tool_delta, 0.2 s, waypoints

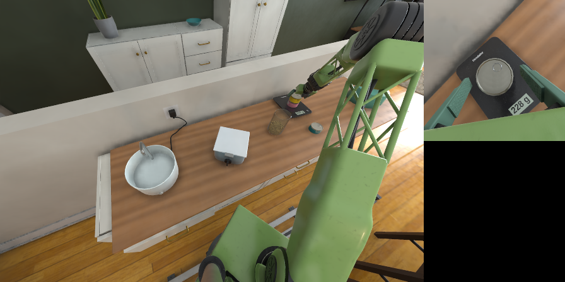R 624 633 879, 10 82 57, 98 0 -18, 104. Base. Camera 740, 0 80 59, 100 0 0

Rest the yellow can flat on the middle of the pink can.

R508500457500500500501 B500500500
